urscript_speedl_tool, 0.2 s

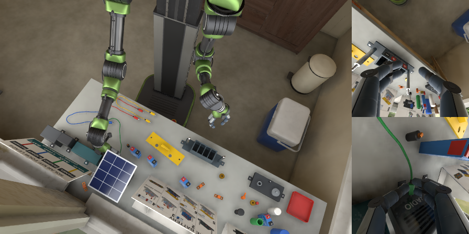R -230 1368 273, 51 79 -33, 78 -59 -22, 5, tips 0 -10 144, 12 12 146, -12 12 147. L 324 1234 438, 8 97 -25, 98 -3 17, 34, tips 0 26 146, 12 -25 147, -12 -25 147. Base. Camera 2175, 7 93 35, 100 -8 0

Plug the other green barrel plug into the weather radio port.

speedl(in_tool([-0.020, -0.004, 0.001, 0.00, 0.00, 0.00]), a=5) # right
rq_move(255) # right
set_thumb([0.000, 0.000, 0.000]) # right
set_index([0.000, 0.000, 0.000]) # right
set_middle([0.000, 0.000, 0.000]) # right
speedl(in_tool([0.000, 0.000, 0.000, 0.00, 0.00, 0.00]), a=5) # left
rq_move(186) # left
set_thumb([0.000, 0.000, 0.000]) # left
set_index([0.000, 0.000, 0.000]) # left
set_middle([0.000, 0.000, 0.000]) # left
set_base([0.000, 0.000, 0.00])
